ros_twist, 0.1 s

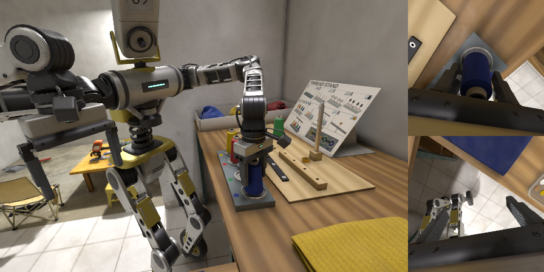R 310 -347 1037, 0 0 -100, 0 -100 0, 110. L 476 11 881, 0 0 -100, -30 -95 0, 64. Base. Camera 681 -445 1208, -60 72 -35, 79 61 -9

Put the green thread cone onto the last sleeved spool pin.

right_twist: {linear: {x: 0.000, y: 0.000, z: 0.000}, angular: {x: 0.00, y: 0.00, z: 0.00}}
right_gripper: {position: 0.110}
left_twist: {linear: {x: 0.000, y: 0.000, z: 0.150}, angular: {x: 0.00, y: 0.00, z: 0.00}}
left_gripper: {position: 0.064}
cmd_vel: {linear: {x: 0.000, y: 0.000}, angular: {z: 0.00}}
